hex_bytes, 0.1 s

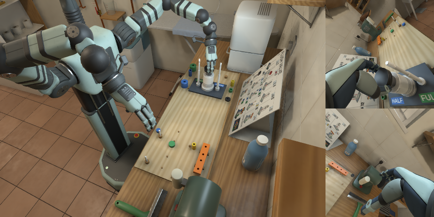R -111 465 385, 0 100 0, 81 0 -59, 81, tips 13 -10 103, 18 89 104, 3 90 105, -11 90 102. L 186 717 909, 3 100 -2, 0 2 100, 45, tips 12 -15 104, 19 -72 107, 4 -72 105, -8 -36 46. Base. Camera 883, -7 75 66, 100 9 0

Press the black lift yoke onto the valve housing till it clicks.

800800800800800800000800800800800800800800800800800800800800800800800800800A09800800800800800800800800800800800800800800800
